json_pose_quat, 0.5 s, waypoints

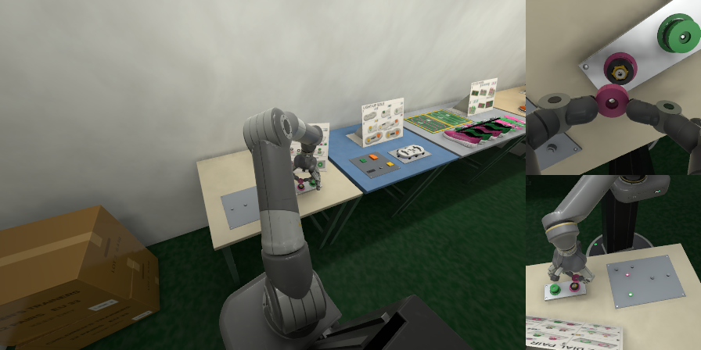R 479 -413 86, 0 1 -100, -72 -69 0, 25, tips 0 -26 158, 30 95 176, 0 22 160, -30 95 176. Camera 10 114 777, 62 -37 -70, -52 -86 0
{"arm": {"position": [0.479, -0.413, 0.086], "rotation": [0.001, -0.920, 0.391, 0.003], "gripper": 0.025, "thumb": [0.000, -0.026, 0.158], "index": [0.030, 0.095, 0.176], "middle": [0.000, 0.022, 0.160], "ring": [-0.030, 0.095, 0.176]}}

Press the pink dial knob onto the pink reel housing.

{"arm": {"position": [0.478, -0.429, 0.074], "rotation": [0.000, -0.920, 0.392, 0.000], "gripper": 0.010, "thumb": [0.000, -0.019, 0.155], "index": [0.030, 0.094, 0.176], "middle": [0.000, 0.010, 0.155], "ring": [-0.030, 0.094, 0.176]}}
